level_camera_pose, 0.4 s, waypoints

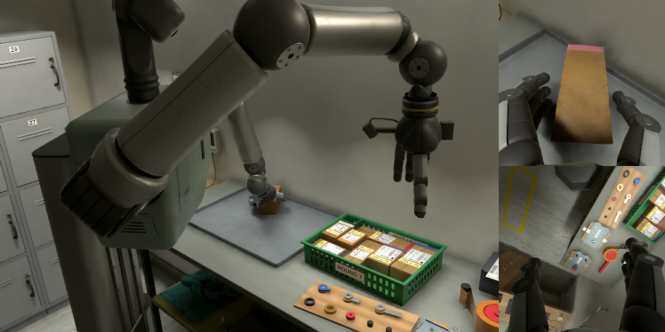R 280 392 804, 0 100 0, 18 0 98, 126, tips 0 -75 145, 23 74 147, 0 74 147, -23 74 147. L 18 823 1693, 16 62 77, 98 -1 -20, 98, tips 0 59 145, 23 -56 147, 0 -57 147, -23 -57 147. Base. Camera 869, -3 37 93, 100 7 0
R570598451500600500518500598126t500500500i500500500m500500500r500500500 L505706673516562577598499480098t500500500i500500500m500500500r500500500 B500500500

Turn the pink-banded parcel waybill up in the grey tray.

L505707673516562576598499480087t500494500i500508500m500506500r500507500
